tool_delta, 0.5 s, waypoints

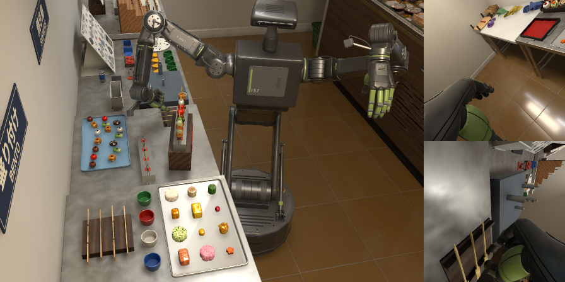R -181 1095 1593, 73 66 18, -39 19 90, 6, tips 15 32 124, 15 62 125, 6 44 74, -9 41 65, -22 39 60. L 532 730 1118, 0 100 0, 6 0 100, 96, tips 15 12 123, 21 -106 124, 4 -106 125, -13 -107 122, -28 -104 102. Base. Camera 1161, 2 63 78, 100 -3 0

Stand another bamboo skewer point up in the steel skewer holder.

R485533517502499531501t500500500i500500500m500500500r500500500l500500500 L500500500
